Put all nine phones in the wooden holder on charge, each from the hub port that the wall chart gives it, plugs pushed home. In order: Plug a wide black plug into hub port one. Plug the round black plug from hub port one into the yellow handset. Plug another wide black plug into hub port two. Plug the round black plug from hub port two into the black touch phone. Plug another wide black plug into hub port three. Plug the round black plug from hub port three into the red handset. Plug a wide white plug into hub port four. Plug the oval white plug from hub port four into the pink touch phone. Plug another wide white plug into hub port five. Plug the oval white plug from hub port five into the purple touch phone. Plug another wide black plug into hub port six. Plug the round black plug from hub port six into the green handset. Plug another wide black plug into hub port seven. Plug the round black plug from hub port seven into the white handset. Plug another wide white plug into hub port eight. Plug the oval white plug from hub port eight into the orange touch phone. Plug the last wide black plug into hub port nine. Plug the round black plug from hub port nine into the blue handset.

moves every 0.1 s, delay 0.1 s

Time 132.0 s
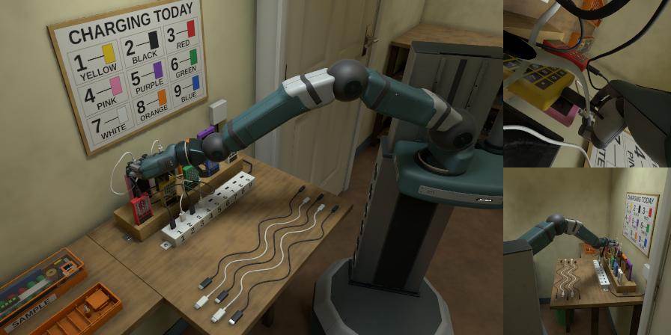C536 R426645451418522552446498416000t515537606i518556609m506545562e560588455

hold
hold
hold
hold
R500508501499500498500
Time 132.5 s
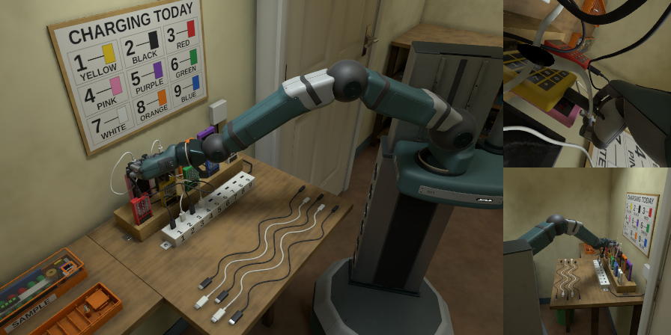C536 R426645451418522552446498416000t514537606i518557609m506545562e560588455

R500505500498500497500
R500502499497500497500
R501501499497500497500
R501501499498500498500
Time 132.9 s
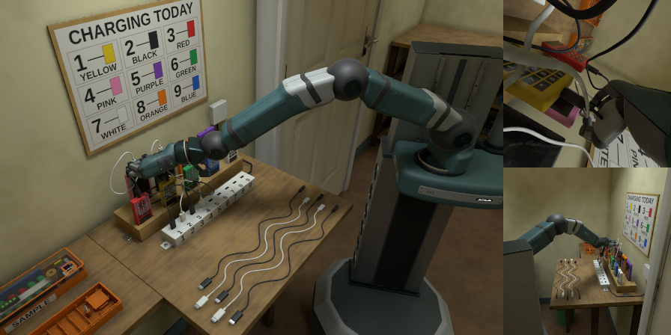C536 R426645451419527552445497416000t514537606i518556609m506545562e561587455

hold
hold
hold
R500501499500500498500
R499502500499500497500
